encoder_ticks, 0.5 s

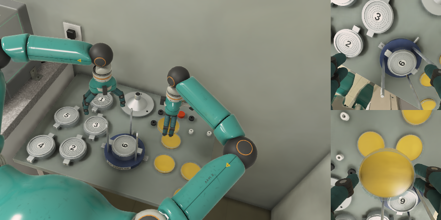R joints 116 60 -70 93 101 -98 -132, 536 -150 176, 1 0 -100, -98 -21 -1, 79, tips 0 -48 146, 12 48 147, -12 48 147. L joints 140 58 -91 100 -63 87 15, 475 86 223, 1 0 -100, 59 -81 0, 114, tips 0 66 145, 12 -65 147, -12 -65 147. Torso joints 394. Base. Camera -141 -252 999, 66 12 -74, 31 -94 12
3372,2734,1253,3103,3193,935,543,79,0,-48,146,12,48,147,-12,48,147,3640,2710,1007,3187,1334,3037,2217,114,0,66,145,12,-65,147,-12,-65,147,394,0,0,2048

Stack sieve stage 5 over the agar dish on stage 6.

3459,2650,1283,3108,3254,881,578,64,0,-40,146,12,41,147,-12,40,147,3505,2858,1013,3239,1235,3008,1703,115,0,66,146,12,-65,147,-12,-66,147,394,0,0,2048
